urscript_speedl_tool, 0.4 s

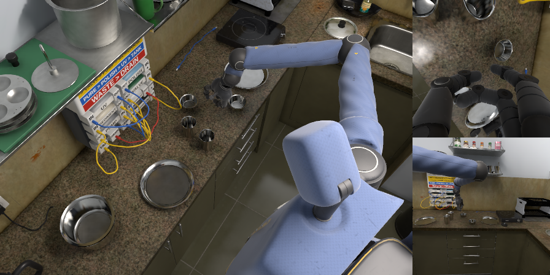R 43 1336 1111, -26 92 30, -61 -40 68, 0, tips 0 -10 169, 15 28 178, -15 -25 119. Base. Camera 1502, 0 83 55, 100 0 0

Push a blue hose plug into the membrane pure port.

speedl(in_tool([0.002, 0.000, -0.001, 0.00, 0.00, 0.00]), a=5)
rq_move(255)
set_thumb([0.000, 0.000, 0.000])
set_index([0.000, 0.000, 0.000])
set_middle([0.000, 0.000, 0.000])
set_base([0.005, -0.034, 0.023])
